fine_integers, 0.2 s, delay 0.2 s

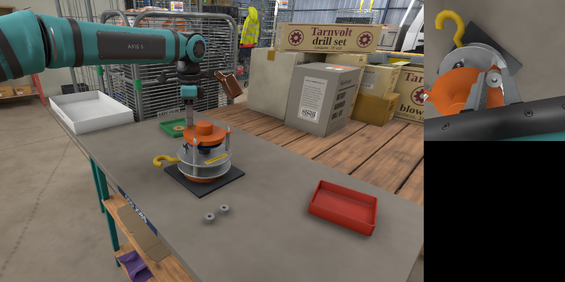R 713 81 165, 0 0 -100, 61 79 0, 22. Base. Camera 260 -521 454, 61 66 -43, 74 -67 2
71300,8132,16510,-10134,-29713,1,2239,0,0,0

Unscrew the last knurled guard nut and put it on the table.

71300,8135,16588,5243,-30938,20,1277,-3,1,-1
